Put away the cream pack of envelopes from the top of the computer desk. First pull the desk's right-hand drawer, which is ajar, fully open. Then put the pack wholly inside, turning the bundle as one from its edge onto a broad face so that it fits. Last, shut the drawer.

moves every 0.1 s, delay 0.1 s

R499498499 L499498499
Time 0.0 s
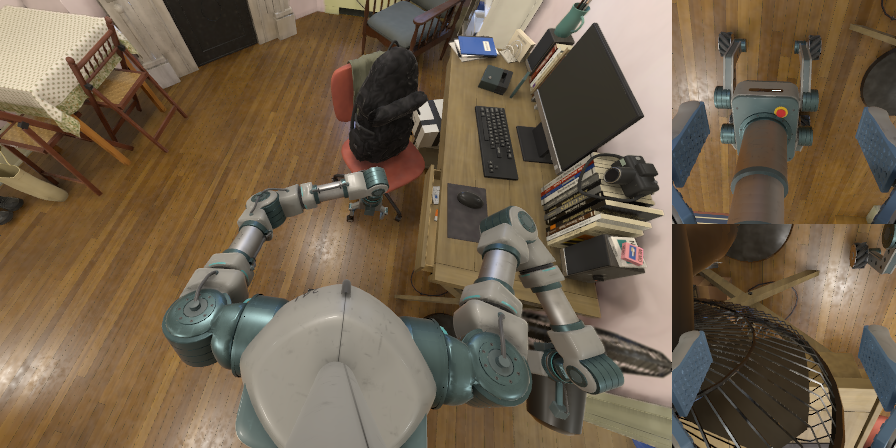C567 R627701227500600499401500515096e601639302 L527706344500600500599500486096e449656325

B501502498
B503506491
B505513482
L497499500 B508520473
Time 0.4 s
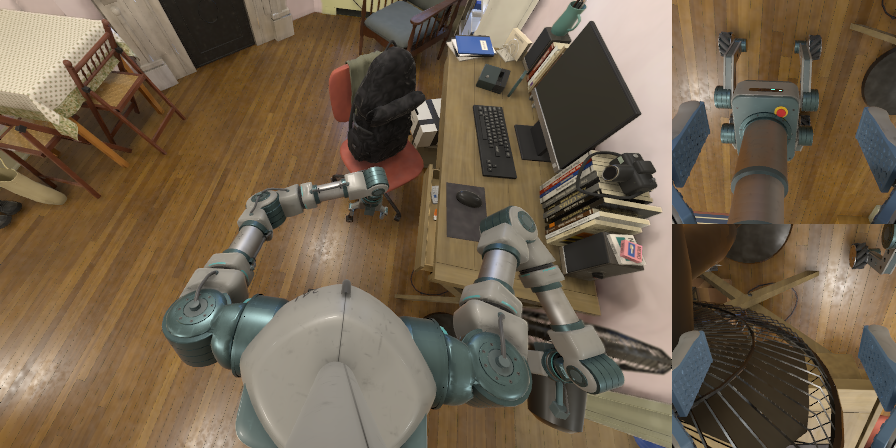C567 R626701227499600499401500515096e600639303 L526706345500600500599500486096e448656325

B511526465
B514531457
B517536448
B519541441
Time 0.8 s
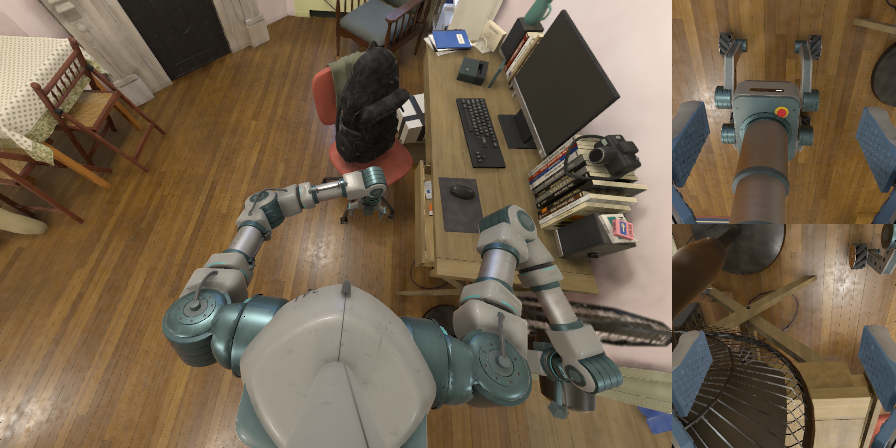C566 R625701227500600499401500515096e600639304 L525706345500600500599500486096e447656324

B521545435
B523548431
B526551426
B527554422
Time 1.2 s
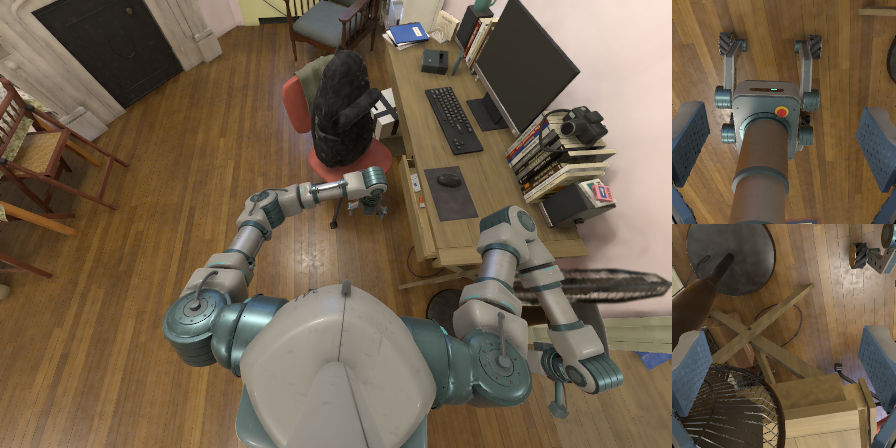C566 R626701227500600499401500515096e601639304 L526706345500600500599500486096e448656323

B528556419
B528558417
B528558418
B529558417
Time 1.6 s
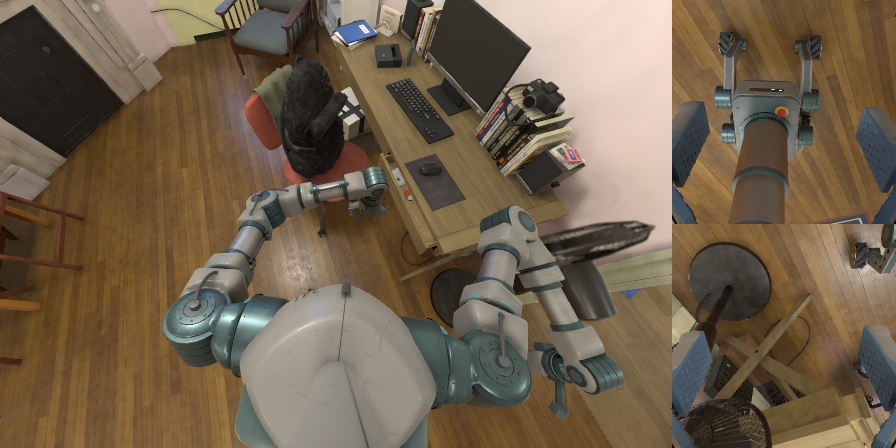C567 R627701227500600499401500515096e602639304 L527706345500600499599500486096e449656322

R499499500 B528556419
B527555420
B525552425
B525550429
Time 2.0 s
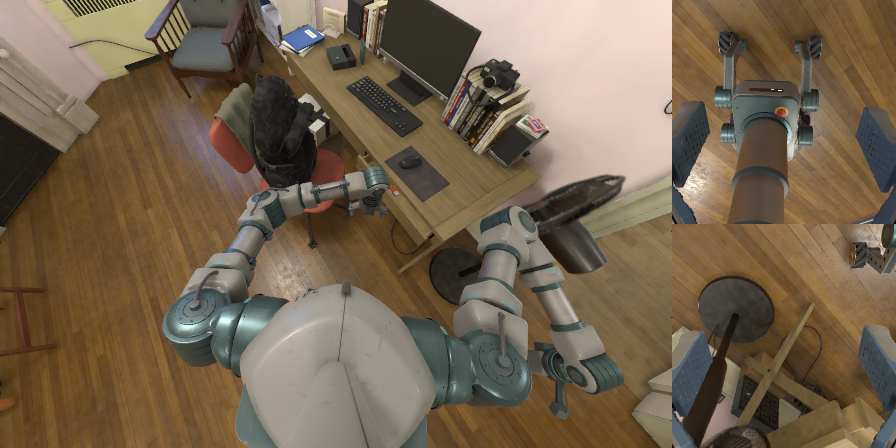C567 R628701226500600499401500515096e603639302 L528706344500600499599500486096e451656325

B523546434
B520542440
B517537447
B514532455
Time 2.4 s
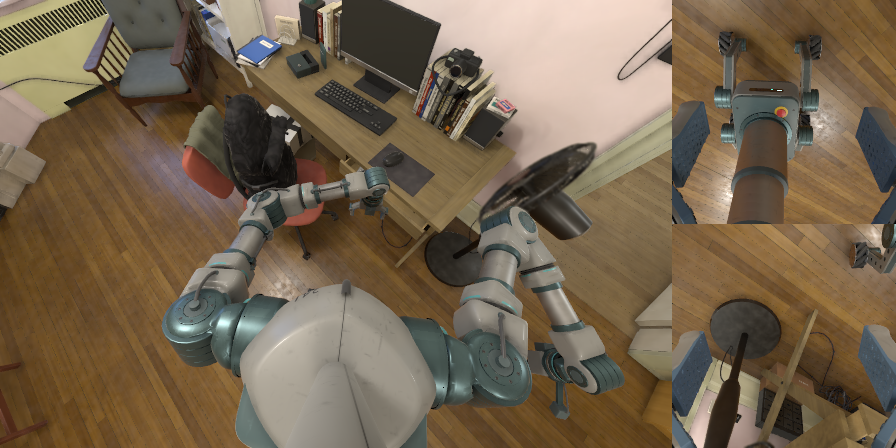C567 R628701226500600499401500515096e603639301 L528706344500600499599500486096e452656325

B512526463
B509520471
B506514479
B503508489
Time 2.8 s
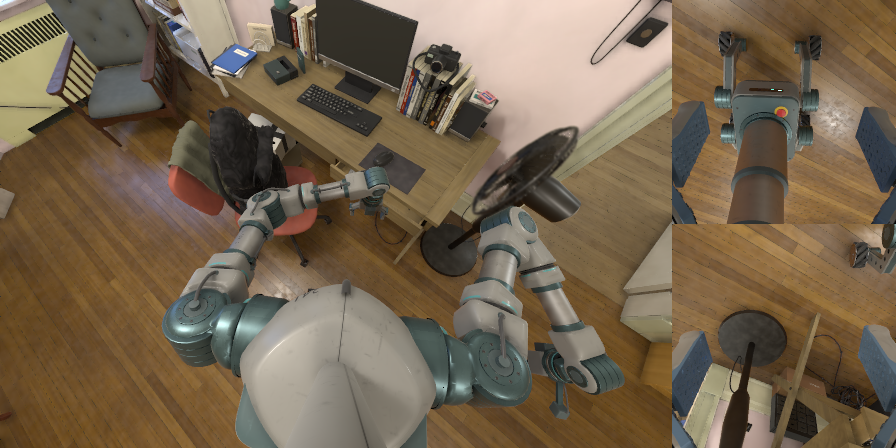C567 R628700226500600499401500515096e604639301 L528706344500600499599500486096e452656325

hold
hold
hold
hold
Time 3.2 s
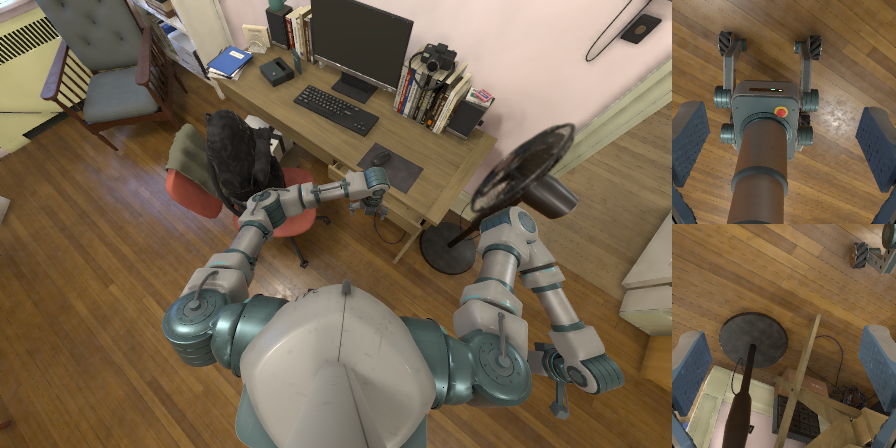C567 R628701226500600499401500515096e602639302 L528706344500600500599500486096e450656325

hold
hold
hold
hold
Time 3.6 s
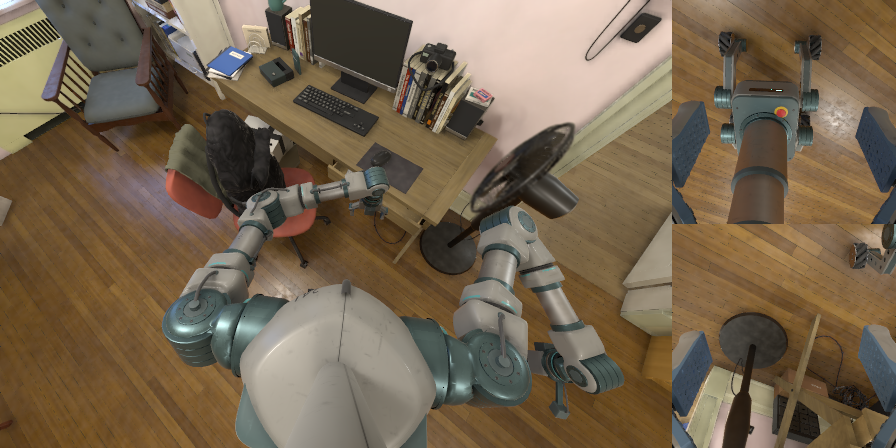C567 R627701227500600499401500515096e601639302 L527706344500600500599500486096e449656325

hold
hold
L499498500500502500500
L500497502501504500497
L501496504502508500500
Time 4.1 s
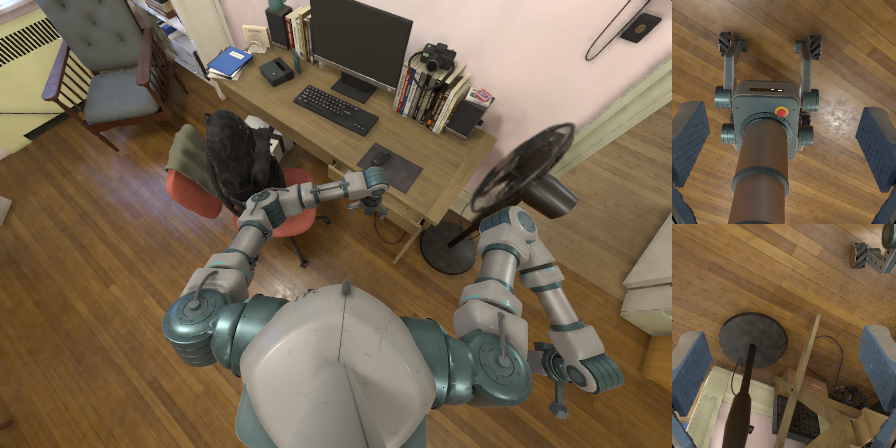C567 R627701227500600499401500515096e601639302 L527706345500600499599500485096e449656325

L502496506502512501495
L503495508502515501500
L504494509503516501497
L504494510504517501500
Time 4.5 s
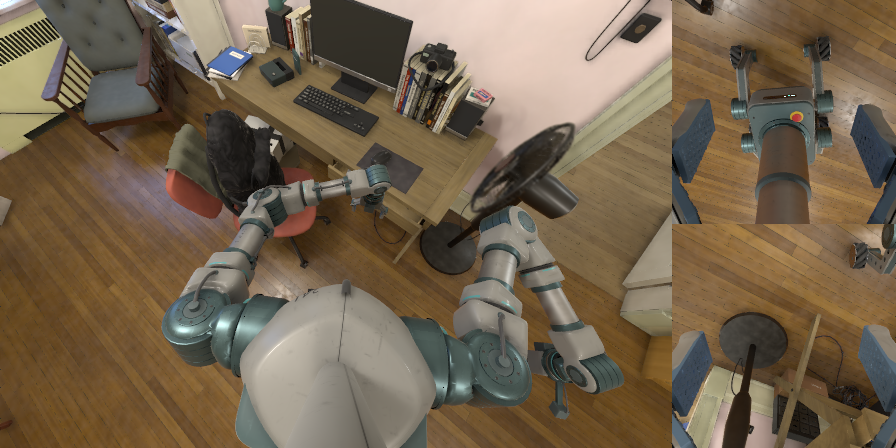C567 R627701227500600499401500515096e601639302 L528705347499600502595502469090e451654326

L504494510504518501500
L504494510503518501497
L504494510503517501494
L504494510503517501500
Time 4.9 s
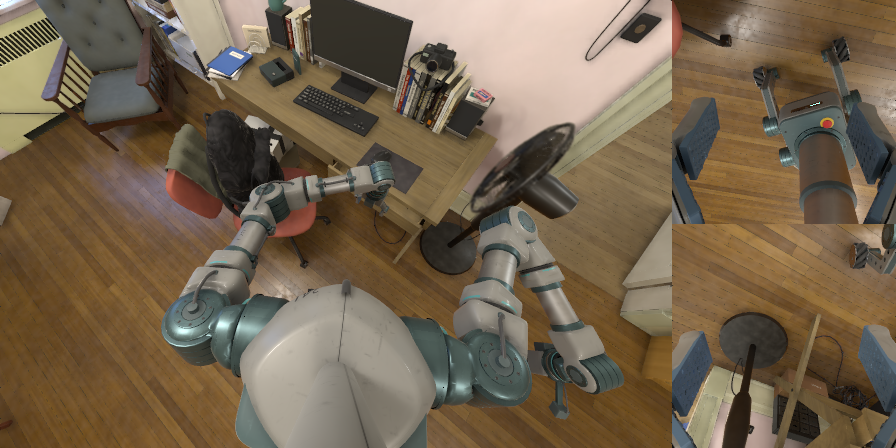C567 R627701227500600499401500515096e601639302 L531703352499600507584505445084e454650328

L504495509503517501500
L504494509503517501500
L504494510503518501495
L504494510503518501500
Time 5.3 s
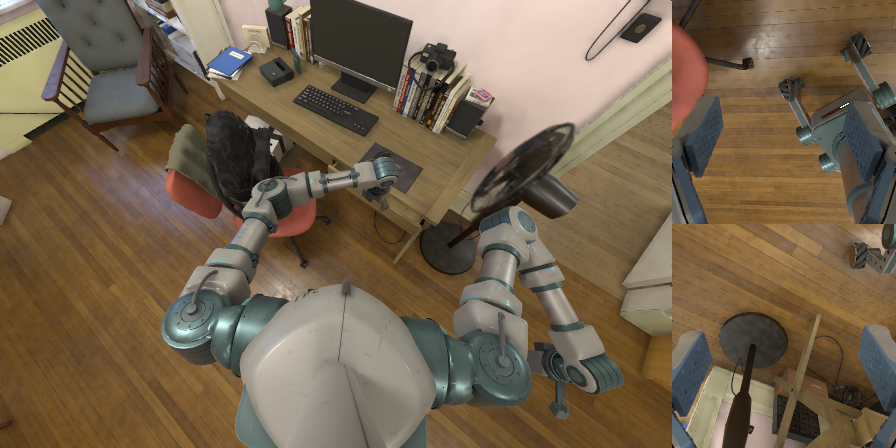C567 R627701226500600499401500515096e601639302 L533701357500599512564510424079e456646329

L504494510503517501497
L504494510504517501500
L504494509504517501500e504490502
L504494509503518501497
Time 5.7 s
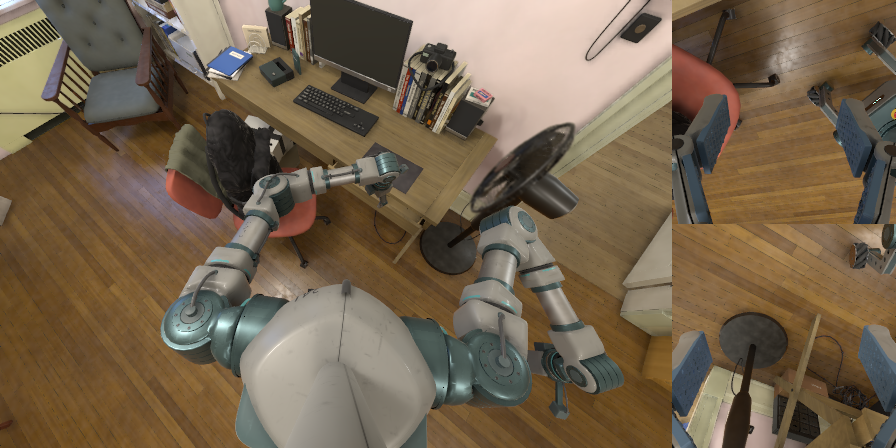C567 R627701226500600499401500515096e601639302 L535700361501599516545514412073e457644330

L504494510503517500494
L504494510503517500500
L503494510503517501500
L504494509503518501500
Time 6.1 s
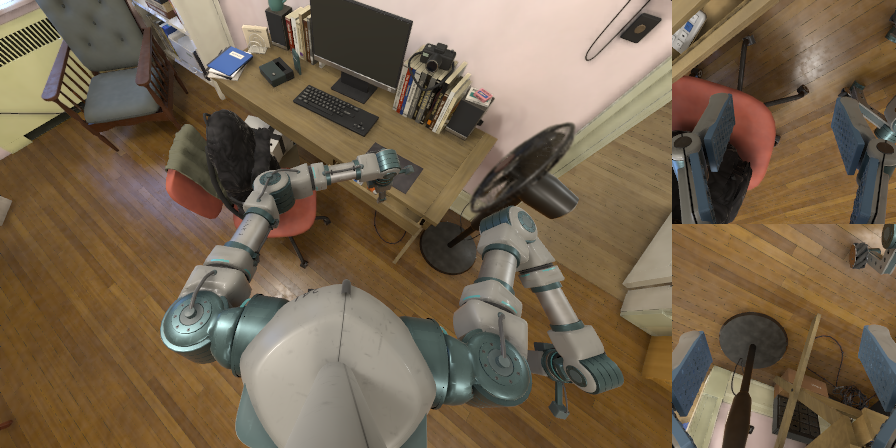C567 R627701226500600499401500515096e601639302 L537698366505598520521518404067e458640330

L504494509503518501495
L504494509503517501500
L504494510504517501497
L504494510504517501500
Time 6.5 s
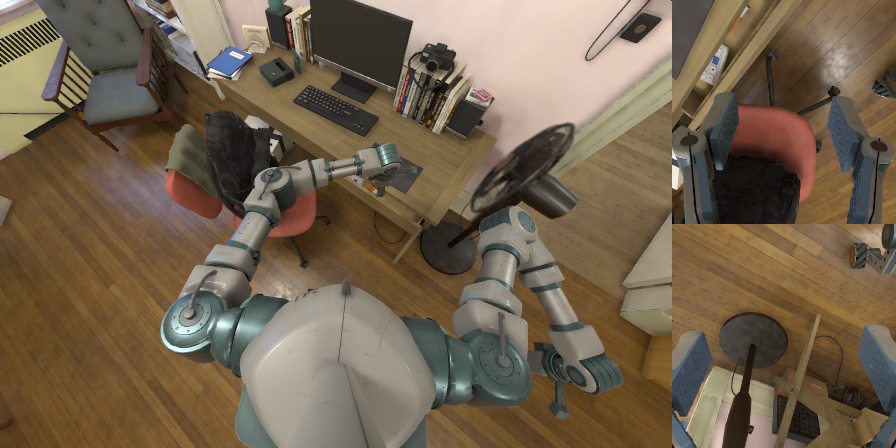C567 R627701226500600499401500515096e601639302 L540696371509597522491523403060e460638331

L503494509503517501500
L504494509503518501497
L504494509503518501494
L504494509503517500500
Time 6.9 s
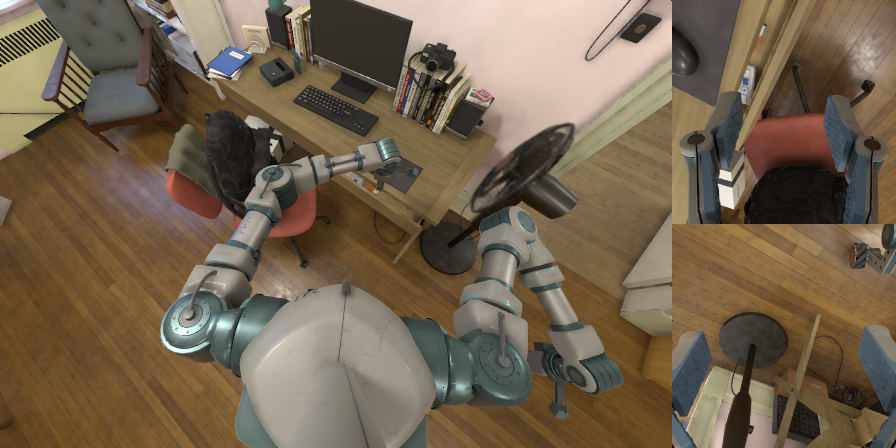C567 R627701226500600499401500515096e601639302 L542694375513596524466527410053e461636331

L504494509503517500500
L503495508503515501500
L503495507503513501500
L502496505502510500500
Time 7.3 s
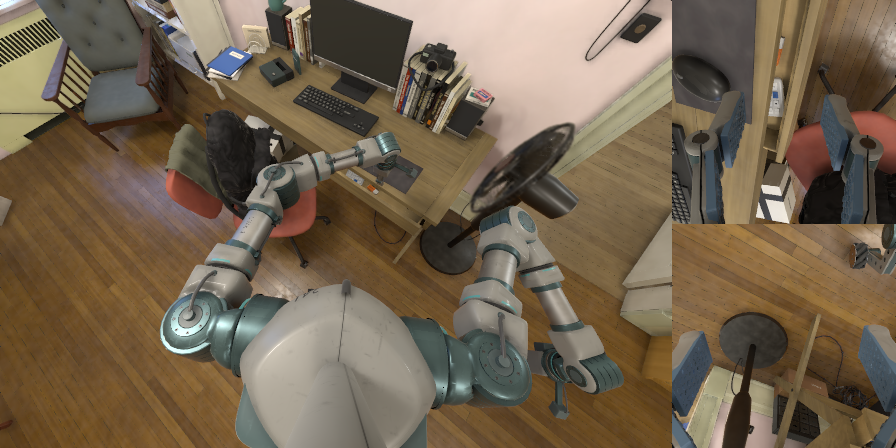C567 R627701226500600499401500515096e601639302 L544693379518596524447529420053e462635331

L501497502501506500497
hold
hold
hold
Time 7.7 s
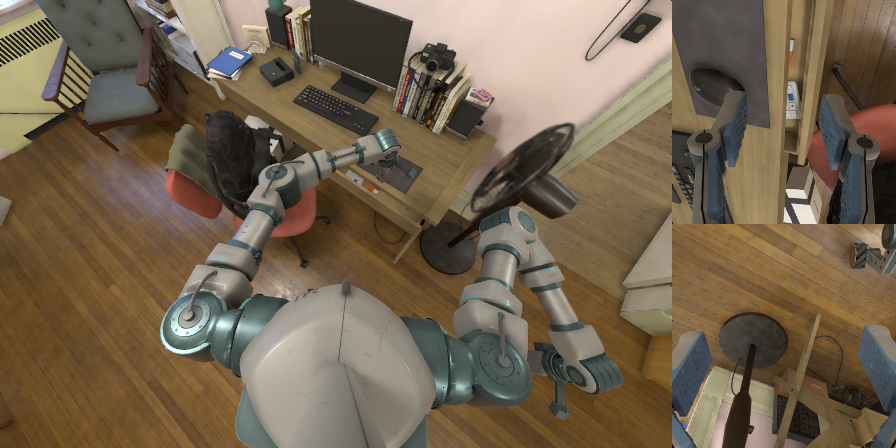C567 R627701226500600499401500515096e601639302 L545692381519595524440531426050e463634331

hold
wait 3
L497497498e502495501
L497496498e500497500
Le502500499
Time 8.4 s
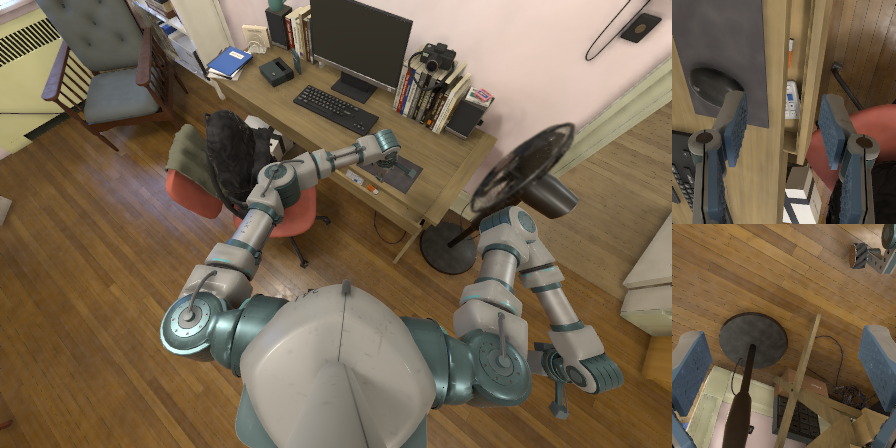C567 R627701226500600499401500515096e601639302 L545692381519595524440531426050e462633331

L498498498500501500500
hold
hold
L499499499
R499498499 L499501499
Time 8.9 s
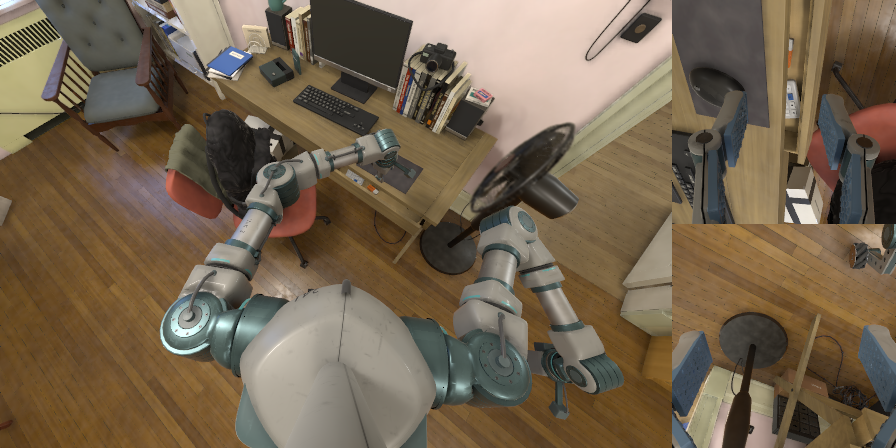C567 R627701226500600499401500515096e601639302 L545692380520595523439531427050e462633331

Re499503502 L499503499e504511498
Re500505502 L499505499e504516498
Re500507502 L498509498e504518498
R499497500e500507502 L499509499e504517498
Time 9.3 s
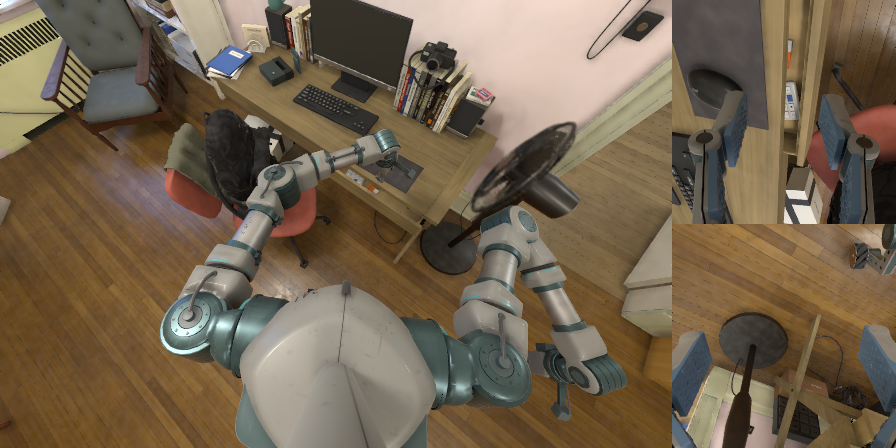C567 R627698226500600499401500515096e602638302 L545691380519595523439530427050e462636330

Re500508502 L499512499e504520498
Re501510502 L499514499e504522498
R499498499e502511502 L499515499e504523499
Re502513502 L499517499e503524499
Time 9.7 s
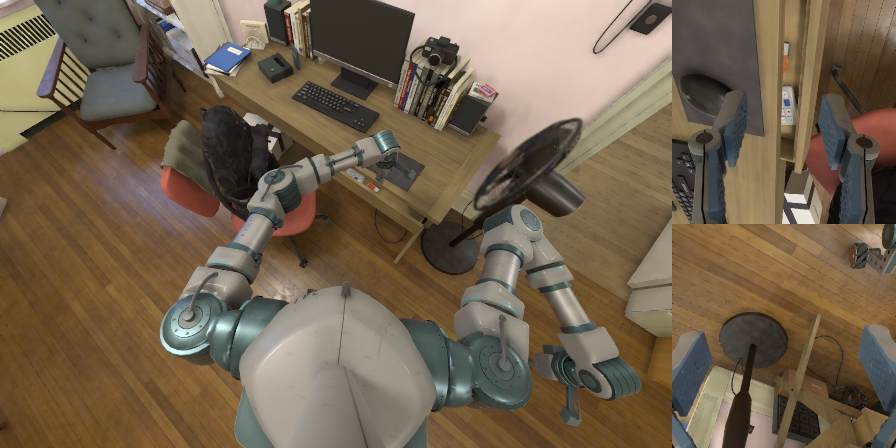C567 R627692225500600499401500515096e602637301 L545692379520595523439531427050e463640329

R499498499e503514502 L499518499e503525499
Re503515502 L498519498e503526499
Re504514501 L499520498e503526499
Re504514501 L498521499e504526500
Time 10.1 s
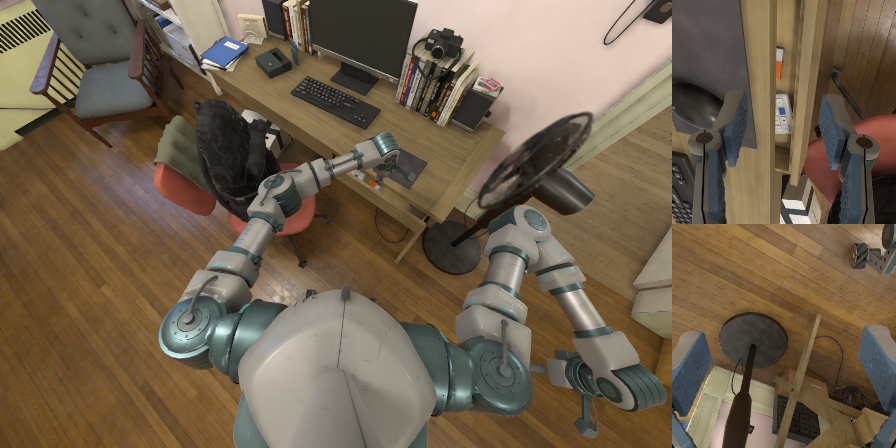C567 R627684223500600499401500515096e604634299 L544692376520595523439531427050e462642327

Re504515501 L499521499e504527500
Re505516501 L499521499e503527500
Re506516501 L499521499e503527500
Re506516500 L499520499e503527501
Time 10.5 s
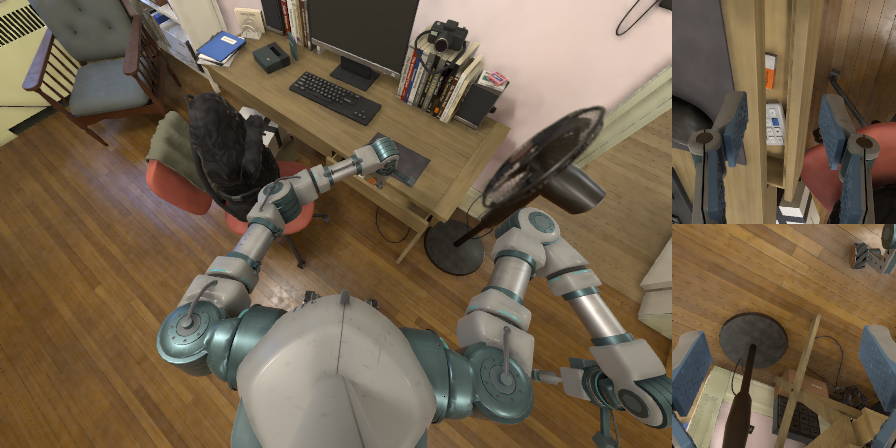C567 R626676220500600499401500515096e606631296 L544693373520595523439530427050e462643324

Re506517500 L498519499e503526501
Re506516500 L498519499e503526501
Re507515500 L499518499e503524502
R499499498e508516499 L499517499e503524503
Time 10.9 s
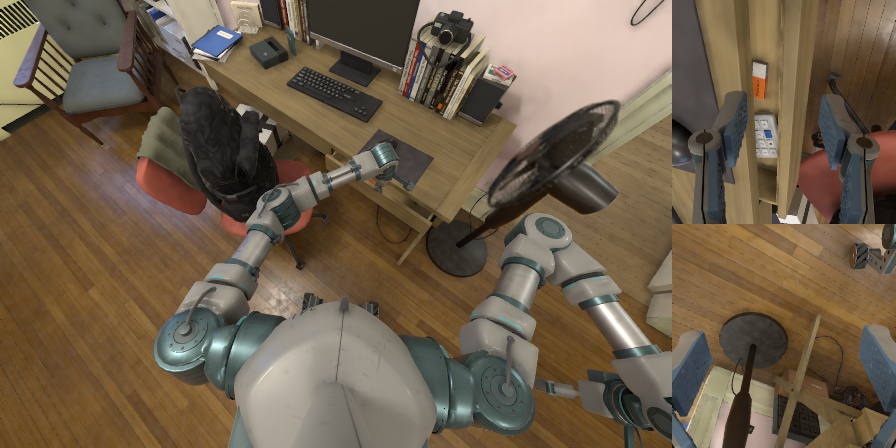C567 R625667215500600499401500515096e608629291 L543693369520595524439531427050e461646320

Re508517499 L499514499e503524503
Re506514500 L499511499e503520502
Re504511500 L499510499e503516501
R499499499e503509501 L499508500e503513501
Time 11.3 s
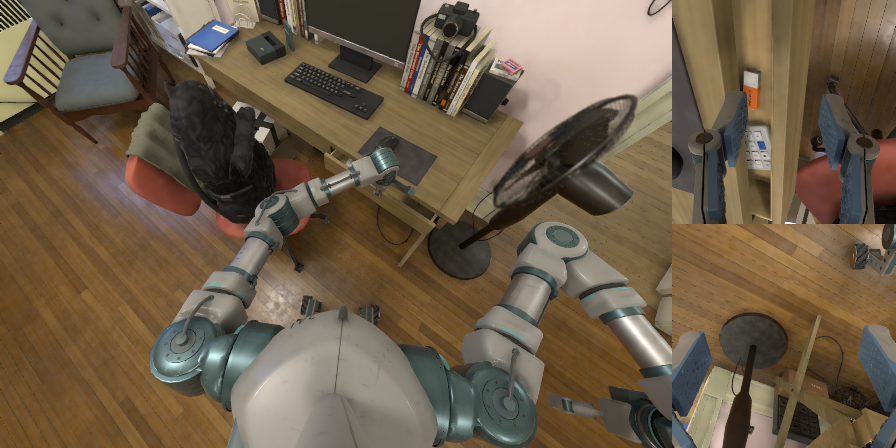C567 R625658210500600499401500515096e611626285 L542692363520595523439530427050e460648316

Re501508501 L499506499e504511500
L499504499e504509499
L499501499e504506499
hold
